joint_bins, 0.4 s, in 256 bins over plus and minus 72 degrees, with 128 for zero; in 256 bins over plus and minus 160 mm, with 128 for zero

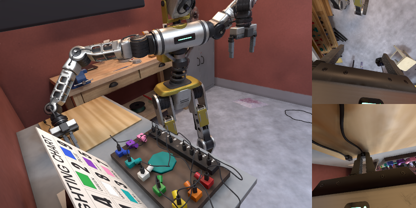R joints 83 111 -129 70 -8 50 69, 223 -641 25, 67 23 -71, -33 94 0, 11. L joints -12 127 34 140 -52 74 -121, 262 219 260, 0 0 -100, 0 100 0, 110. Torso joints 462. Base. Camera 974 -459 524, -85 25 -47, 35 92 -15

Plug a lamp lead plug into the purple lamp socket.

124 130 136 131 124 129 127 0 128 128 128 128 128 128 128 255 128 128 128 128
